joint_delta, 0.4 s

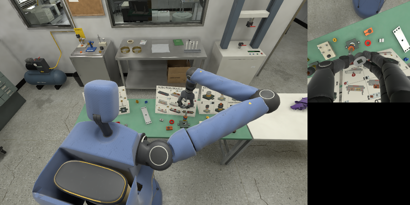R joints 121 56 -119 121 -76 16 75, 638 -326 1060, -2 7 -100, 21 98 7, 23, tips 0 -25 176, 15 19 178, -15 23 178. Torso joints 719. Base. Camera -201 -302 2012, 64 19 -74, 25 -97 -3

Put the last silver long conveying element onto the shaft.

R526515459475509500540485t500507498i500495498m500493498 B500500500
